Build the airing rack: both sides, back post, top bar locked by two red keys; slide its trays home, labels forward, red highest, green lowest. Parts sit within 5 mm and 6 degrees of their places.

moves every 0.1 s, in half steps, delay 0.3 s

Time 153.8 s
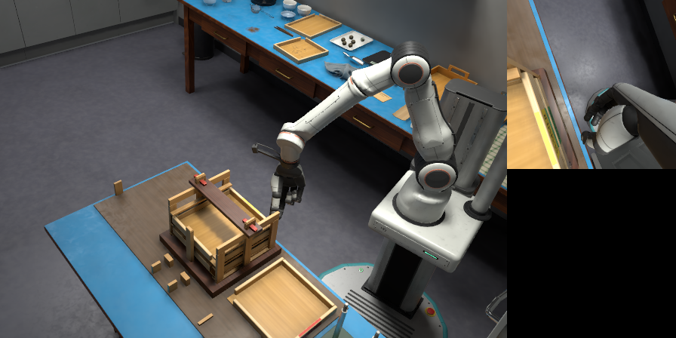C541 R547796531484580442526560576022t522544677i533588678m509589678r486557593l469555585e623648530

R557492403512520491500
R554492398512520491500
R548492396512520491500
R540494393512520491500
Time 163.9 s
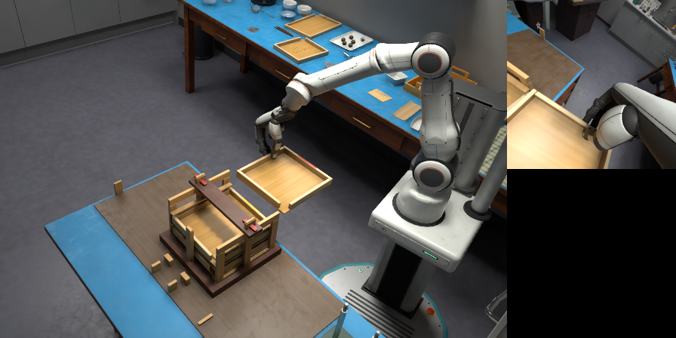C541 R537769583512596477431525568006t522552676i534579678m509579677r486558582l471554577e633645539

R493500490
R492498491500500497500
R492496491
R493498490
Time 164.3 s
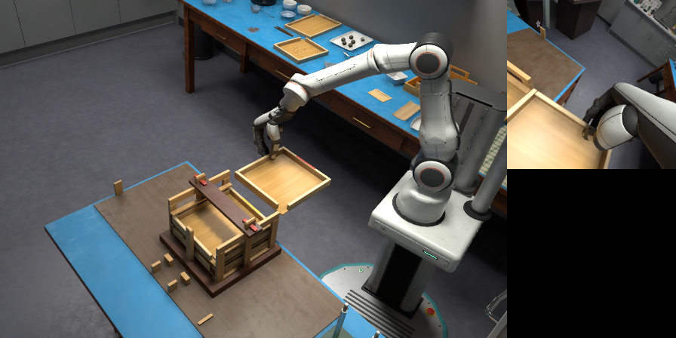C541 R535770581515596478432526569006t522552676i534579678m509579677r486558582l471554577e631645539

R494498491
R494498491
R492498491
R492498494
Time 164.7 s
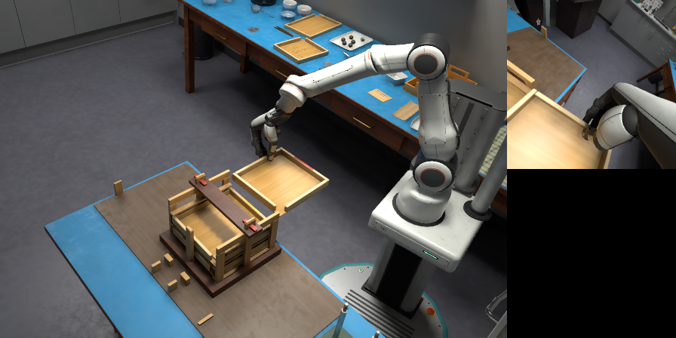C541 R533770579515596478432526569006t522552676i534579678m509579677r486558582l471554577e630646539

R491496498498502499500
R492496497
R494498491497502500500
R496498489
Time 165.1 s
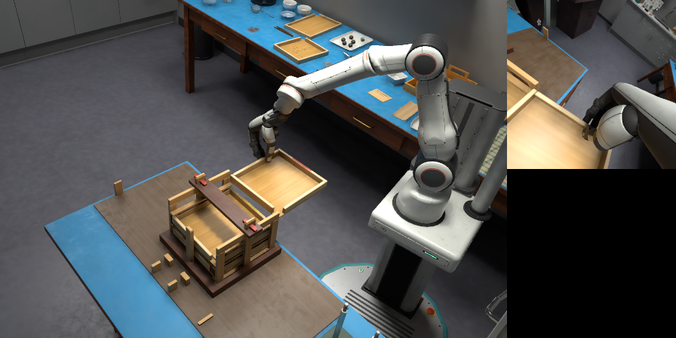C541 R531770578515596478432526569006t522552676i534579678m509579677r486558582l471554577e629646539

R496498489500502500500
hold
R501498496498502499500
hold
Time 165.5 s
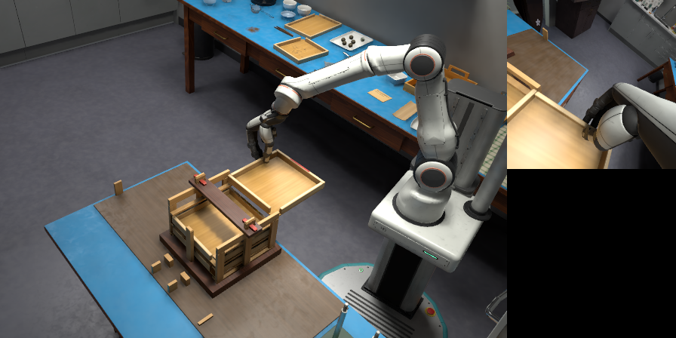C541 R529770577515596477433527570006t522552676i534579678m509579677r486558582l471554577e628647539

hold
hold
hold
hold
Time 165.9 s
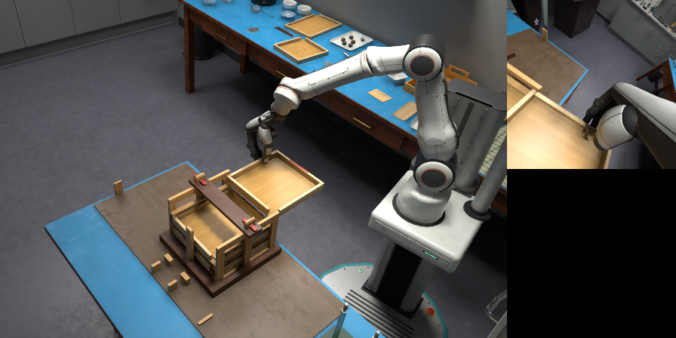C541 R529770576515596477434527570006t522552676i534579678m509579677r486558582l471554577e628647538

R502496497
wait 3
R494500488
R484500475500502500500
R472502464
R461502456500502500500
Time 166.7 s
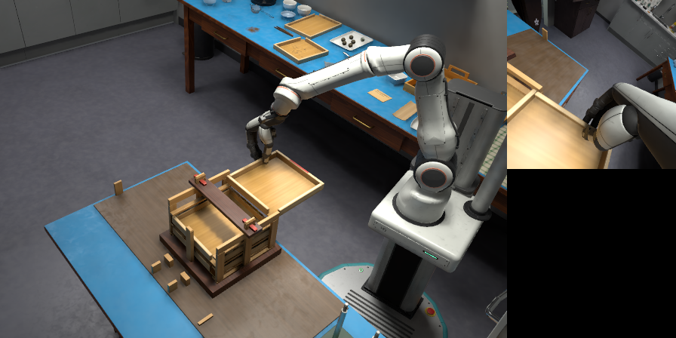C541 R529770576515596477434527570006t522552676i534579678m509579677r486558582l471554577e627647538

R456500455498502499500
R457500458498502499500
R465498466
R476498475
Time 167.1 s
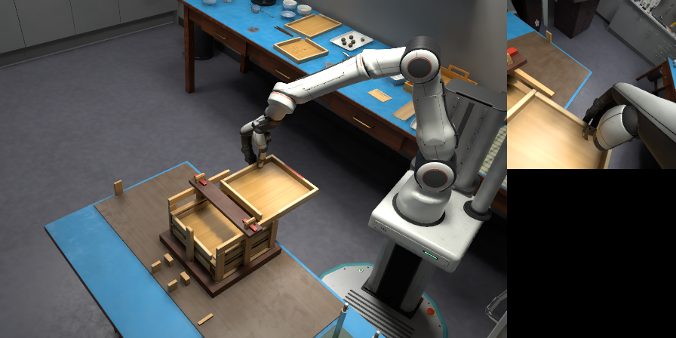C541 R522771568515596478435526572006t522552676i534579678m509579677r486558582l471554577e622649536

R488496486
hold
hold
hold
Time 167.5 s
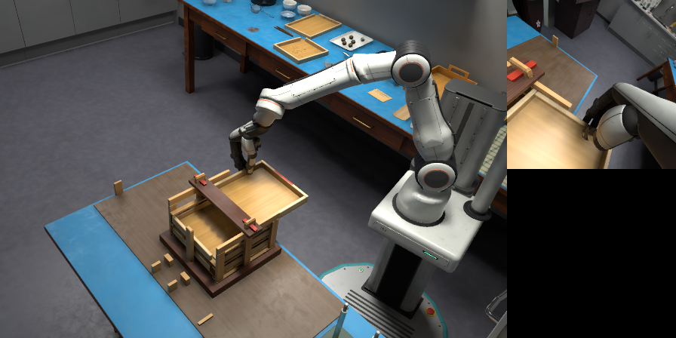C541 R515771561515596478436526572006t522552676i534579678m509579677r486558582l471554577e618650535

hold
hold
R498498496
R495498494
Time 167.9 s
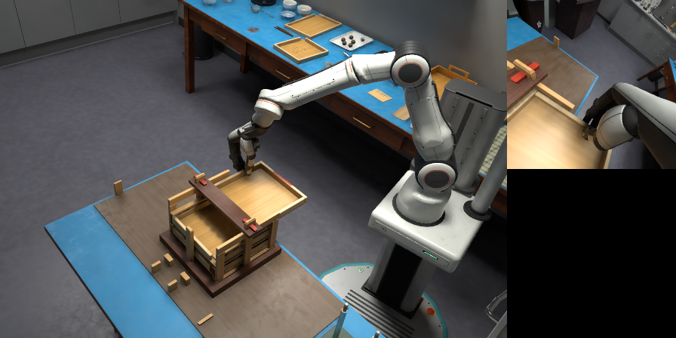C541 R514771561515596478436526572006t522552676i534579678m509579677r486558582l471554577e618650535

R493496492
R493496492
R493498492
R493498492
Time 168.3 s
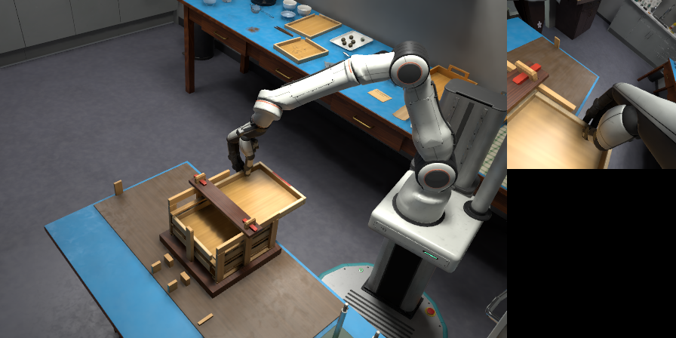C541 R513771560515596478436526572006t522552676i534579678m509579677r486558582l471554577e617651535

R493498492
R494498491
R494500491
R494500491
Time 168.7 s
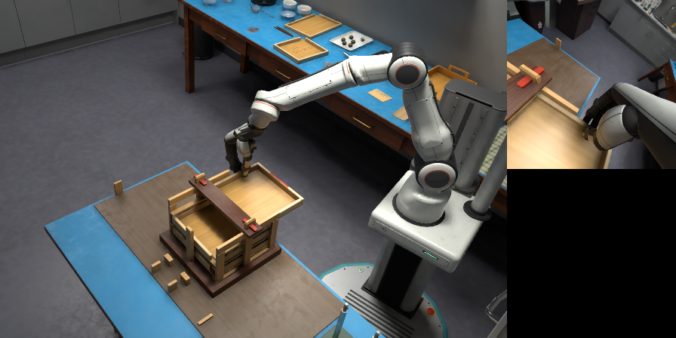C541 R511771558515596478436526572006t522552676i534579678m509579677r486558582l471554577e616652535

R493498492
R493498492
R496498495
hold
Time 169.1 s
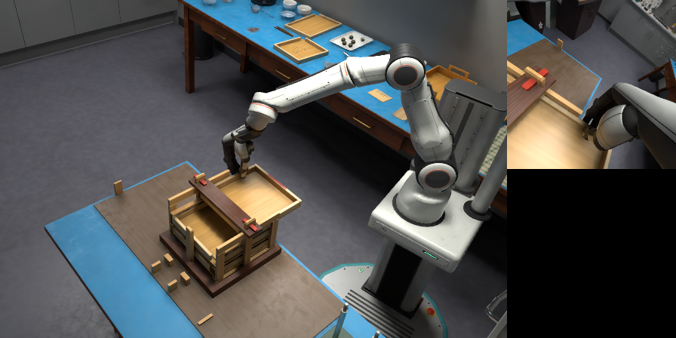C541 R509771557515596478436527572006t522552676i534579678m509579677r486558582l471554577e614652534

hold
R503498500500500500500t503534486i496483493m499485493l500500501
Rt501516495i498492497m499493497l500500501
Rt500499500i501500500m499500500l501500500
Rt500499500i500501500m500501500l501500500
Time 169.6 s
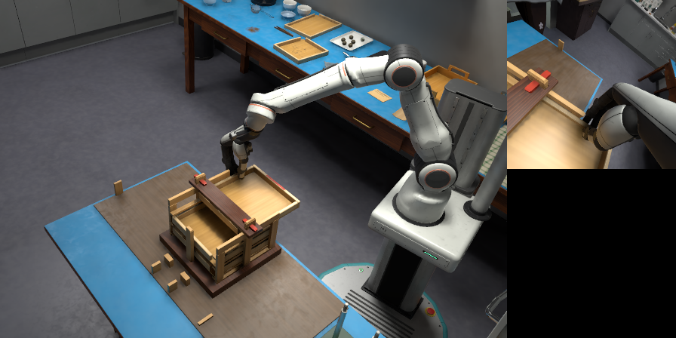C541 R509772556515596478436526572006t522552676i534579678m509579677r486558582l471554577e614653534

Rt500499500i500502500m500502500
Rt500499500i500502500m501502500
Rt500497500i500504500m500504500
Rt500493499i500508500m500508500r500498504l501500502
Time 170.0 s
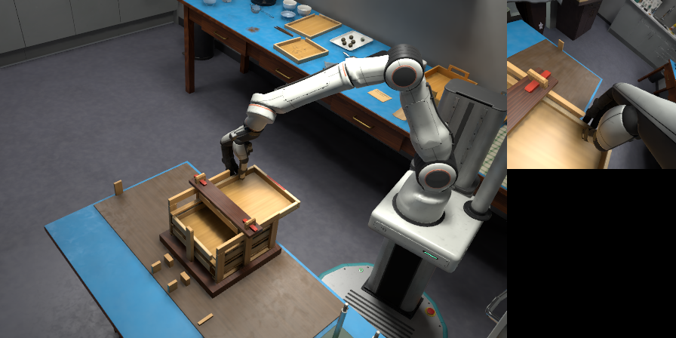C541 R509771556515596478436526572010t521549677i534580678m509580678r486558582l470554577e614653534

Rt500495500r500499508
Rt500498500l500501505
Rr500500505l500501504
R504486501r500500503l500501504
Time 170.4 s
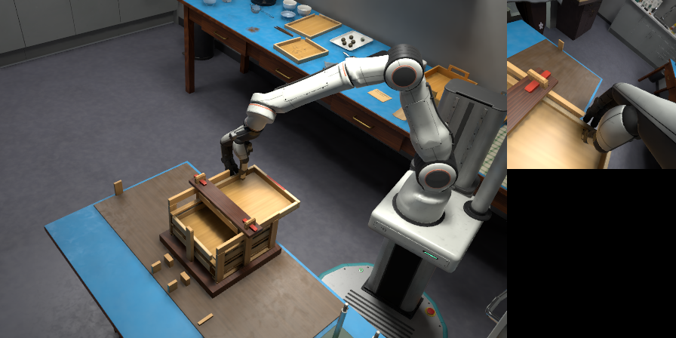C541 R509771556515596478436526572021t521544677i534587678m509587678r486557584l470553578e614653534

R508468503r500500503
R523454510494510498500r499500503l500501502
R543450520486522495500
R561460526480530493500
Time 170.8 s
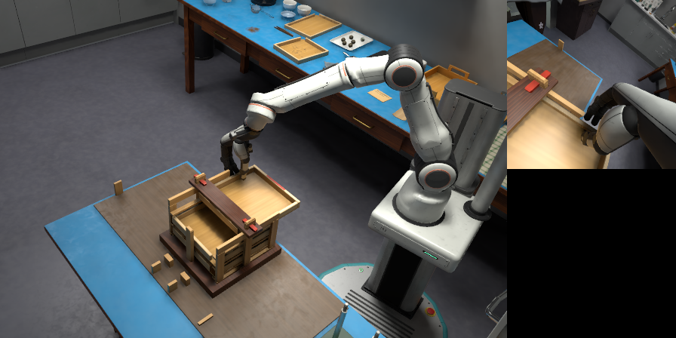C541 R509770556515596478436527572024t521543677i534589678m509589678r486557591l470554583e615652534

R573470522476534492500
R580484517476536489500
R582498511474538488500
R581516508474538488500
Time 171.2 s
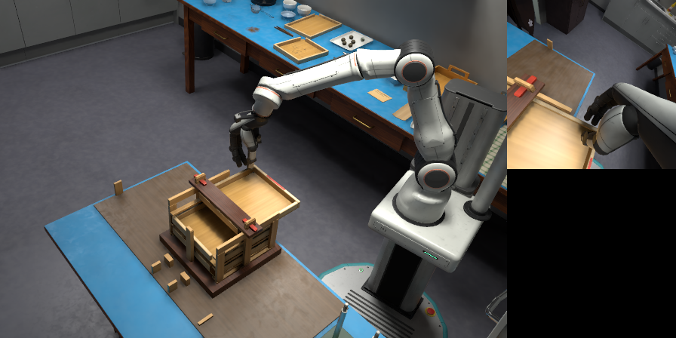C541 R519760560513593465450537579024t521543677i534589678m509589678r486557594l469555585e624648536

R579530504474538488500
R570544497475536486500
R559556492477536488500
R536562485480530490500
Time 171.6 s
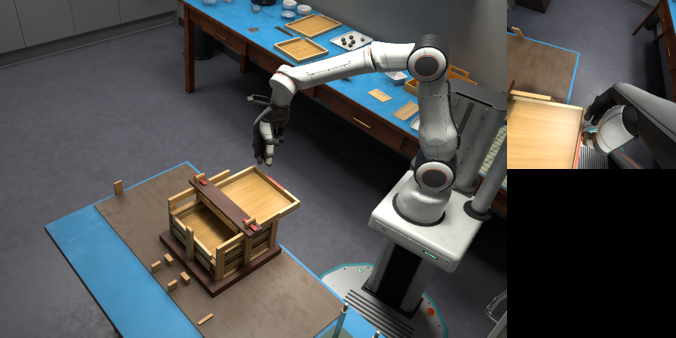C541 R536761562506583445477555580024t521543677i534589678m509589678r486557594l469555585e631645538

R514562481485524494500
R494542478492514494500
R481514476
R474500475
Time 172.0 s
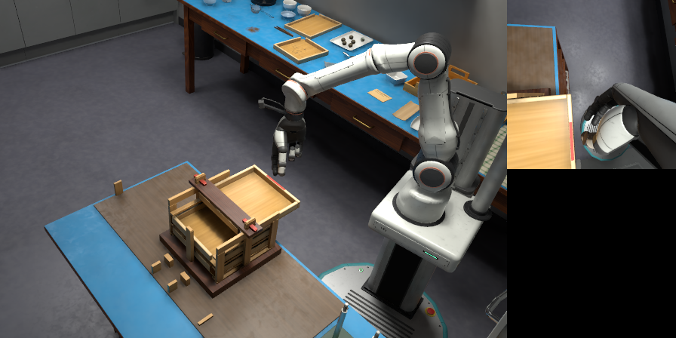C541 R545773559496572431501569572024t521543677i534589678m509589678r486557594l469555585e628647541

R474498475
R476498475
R475498474
R475500476
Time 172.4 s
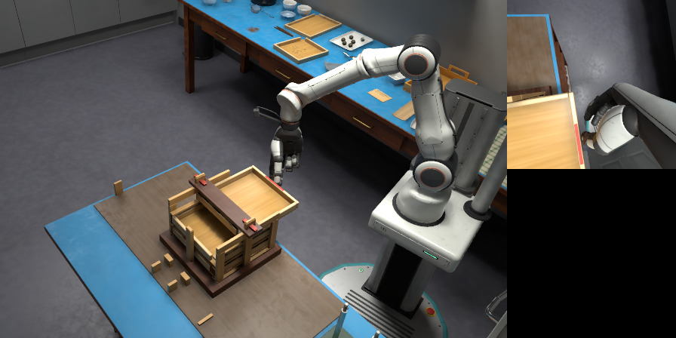C541 R541777554495571430505571571024t521544677i534589678m509589678r486557594l469555585e624649541

R475498476499500502500
R482498484t501500500
hold
R500498497
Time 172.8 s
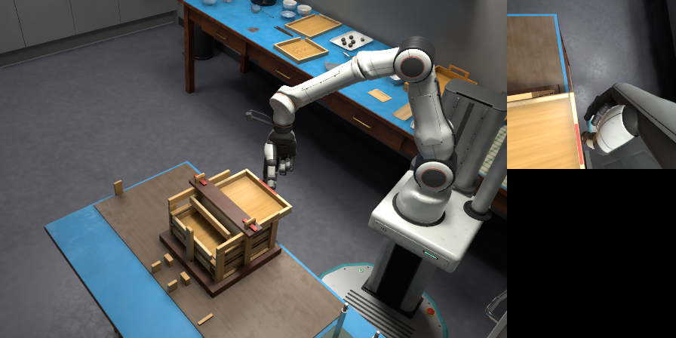C541 R535777549495571430505570571024t521544677i534589678m509589678r486557594l469555585e621650540

R501498498
Rt501499500
hold
R500498497
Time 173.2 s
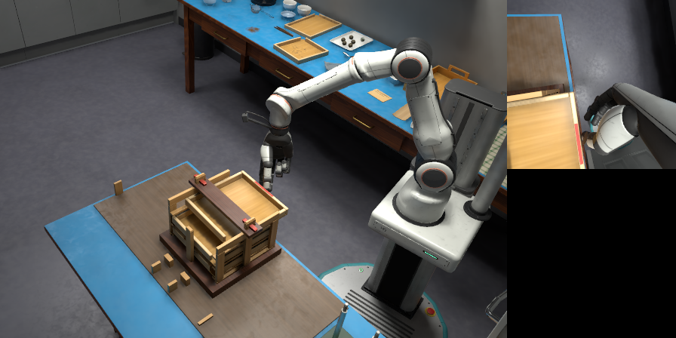C541 R533777547494571429504571570024t521544677i534589678m509589678r486557594l469555585e620650540

R496498495t499500500
R494500491
R493500490
R492498491
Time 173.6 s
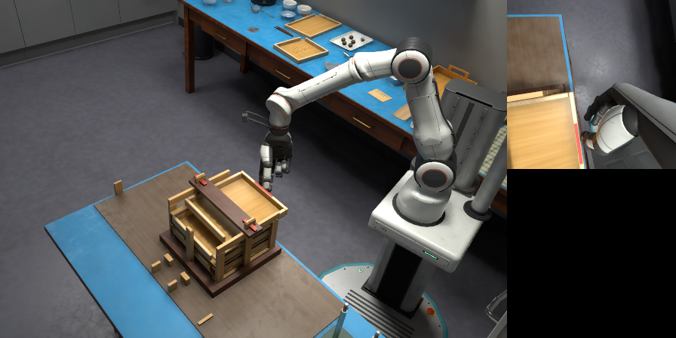C541 R532776546494571429504571570024t522544676i534589678m509589678r486557594l469555585e620650540

R493498492
R493500492t501499500
R493500490
R493498490
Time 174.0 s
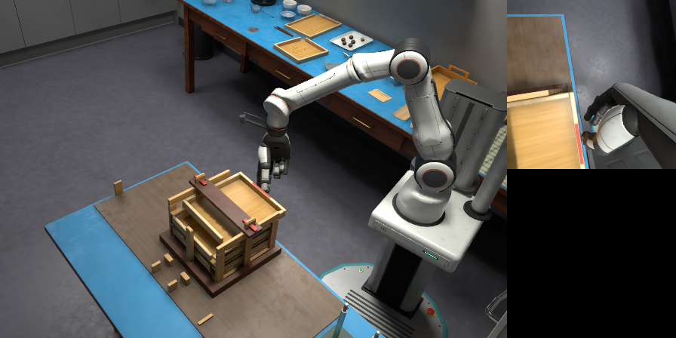C541 R530777545494571429504571570024t520544676i534589678m509589678r486557594l469555585e619651539

R493498492
R493498492t501499501
R493498492
R493498492t502499501
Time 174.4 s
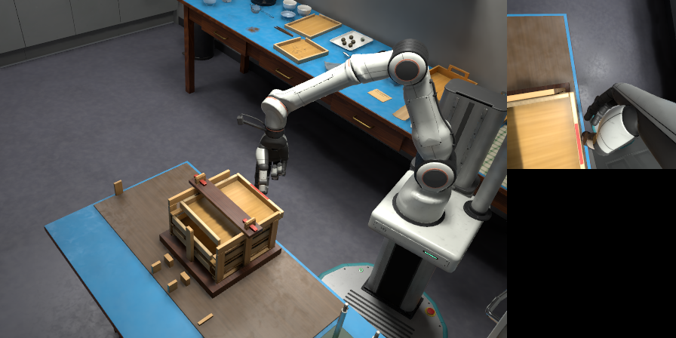C541 R529777543494571429504571570024t521544676i534589678m509589678r486557594l469555585e618651539

R493500492
R493500490
R493500490
R493498492
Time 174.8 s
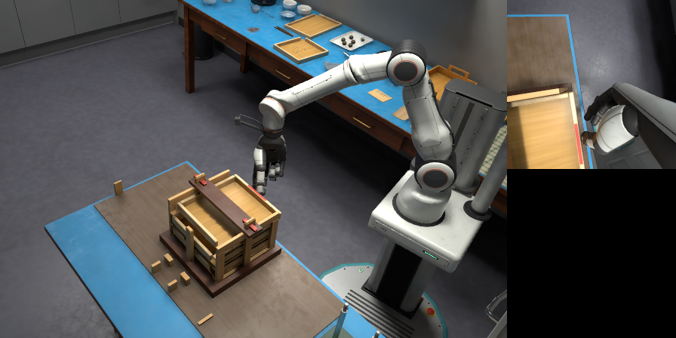C541 R527777542494571429504571570024t522544677i534589678m509589678r486557594l469555585e617652539

R493498492
R493498492t500500499
R493498492
R493498492
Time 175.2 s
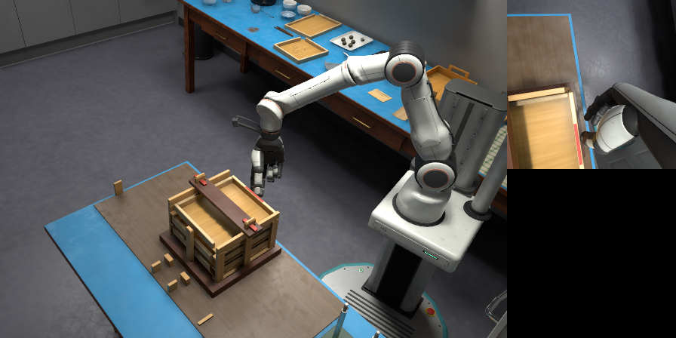C541 R525777540494571429504571570024t522544677i534589678m509589678r486557594l469555585e616652538

R496500492t500499500
hold
R501498498
hold
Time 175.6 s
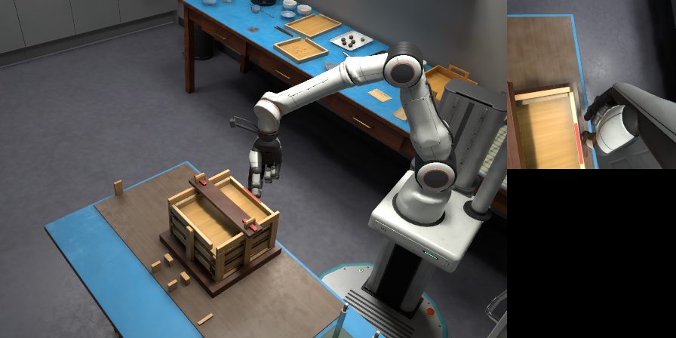C541 R523777538494571429504571570024t522544676i534589678m509589678r486557594l469555585e615653538

Rt500498500i500502499m500502500
R509496504t500493500i500507499m500508500
R518490513t500488500i500512500m500513500
R531484526
R542478534
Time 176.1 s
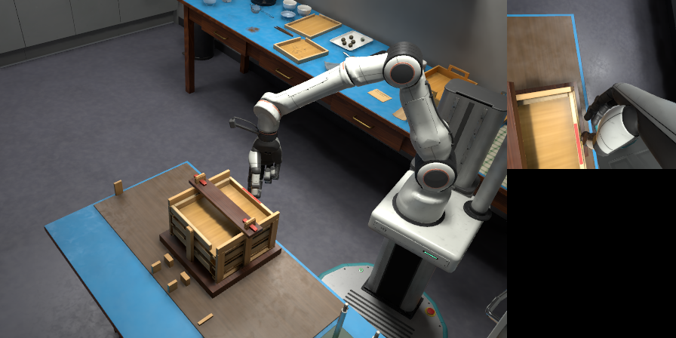C541 R524777539494571429504571570029t522541676i534592677m509592678r486557594l469555585e615652538

R547476538i500502500
R550476540
R540480533
R528484523
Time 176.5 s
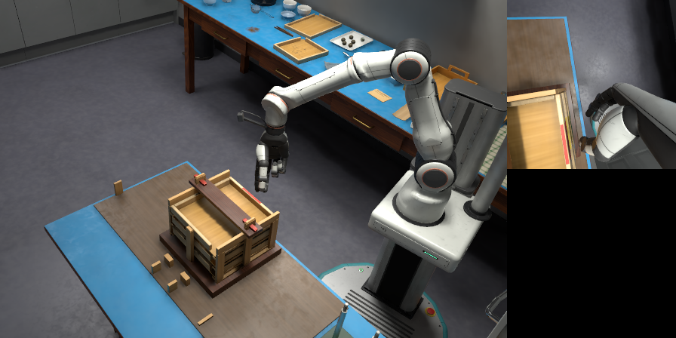C541 R532772546494570429504571570049t522532676i534602678m509602678r486557594l469555585e622649539

R518492513
hold
hold
R493510492i500499500m500499500
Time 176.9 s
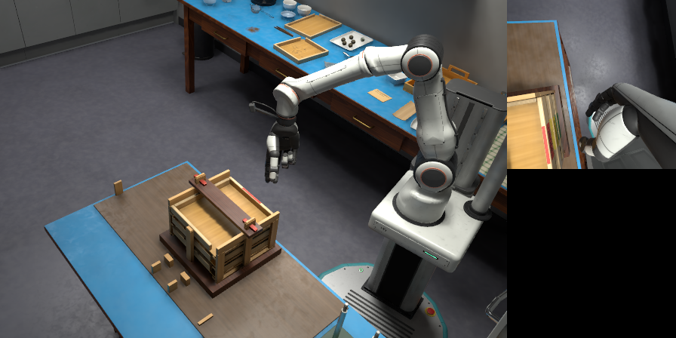C541 R538769552494570429504571570050t522531676i534602678m509602678r486557594l469555585e627647539

R487522488t500506500i500494500m500494500
R480536480t500511500i500489500m500488500
R474546475t500511500i500489500m500489500
R470550473t500502500i500498500m500499500
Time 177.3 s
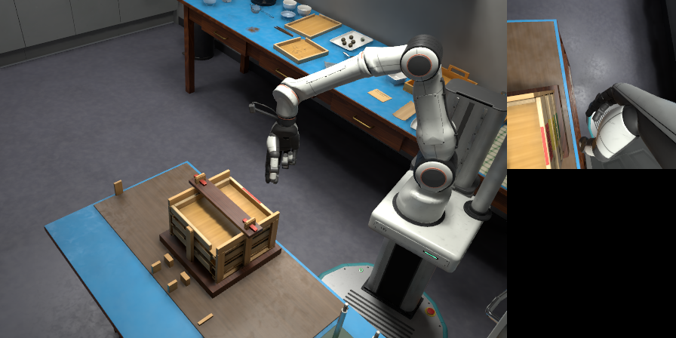C541 R537772550494571429504571570047t522532676i534600678m509601678r486557594l469555585e625648540

R470548473502500501500t501514496i499493498m500494497r500500497l501501497
R474542475t500502500i500498500m500498500r501500500l501500500
R478530479t500506499i499496499m500496499r500500499l501500499
R480520480t501516495i499491497m500491497r500501497l500500497
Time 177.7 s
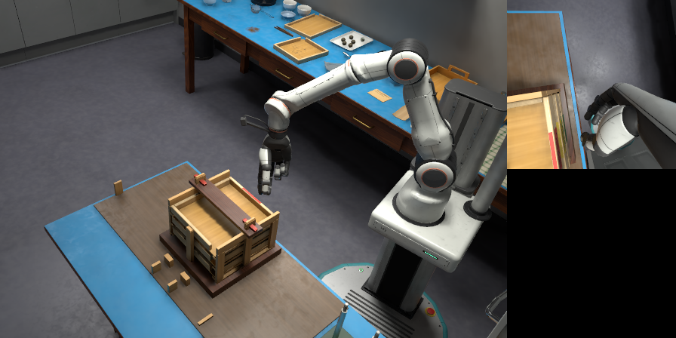C541 R530783545495571429504571571027t522543675i534591677m509592677r486557593l470556584e616653541

R482512484t500497501i500501501m500501501r500500501l500500501
R488506489t500505499i500498500m500498500r500500499l500500499
R498502496500500500500t499488504i501506502m500506503r500500503l500500503
R503498500m500503501
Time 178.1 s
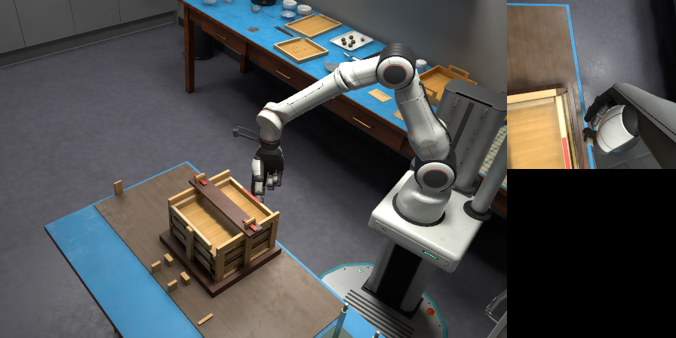C541 R525788541495571430504571571006t523556673i533583676m509584675r486557591l470556582e610656540

hold
hold
hold
R500498497
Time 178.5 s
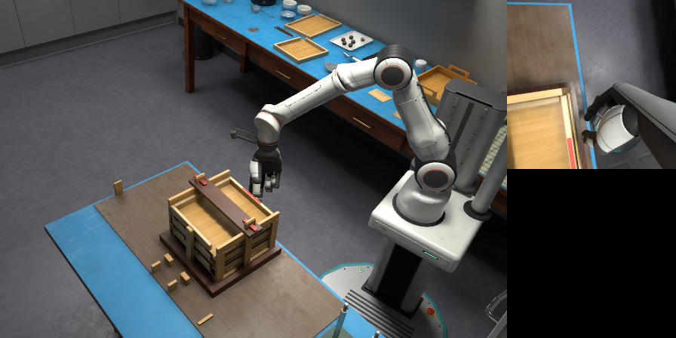C541 R525788540495571430504571571023t521544677i534589678m509589678r486557594l469556585e610656540

R496498495
R493498492
R493498492
R493498492
R496498495
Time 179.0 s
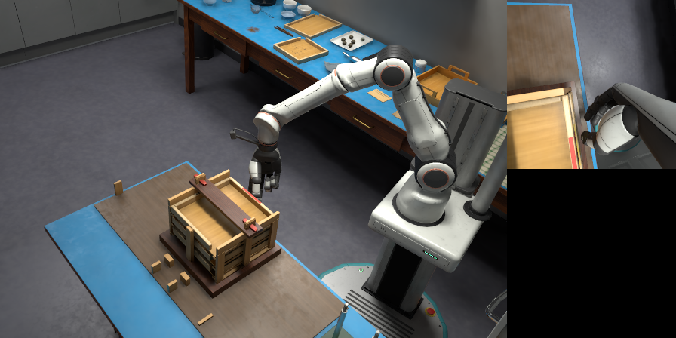C541 R524788539495571429504571571024t521544677i534589678m509589678r486557594l469556585e609656540

hold
Rt500499500
hold
Rt500498500i500502500m500501500
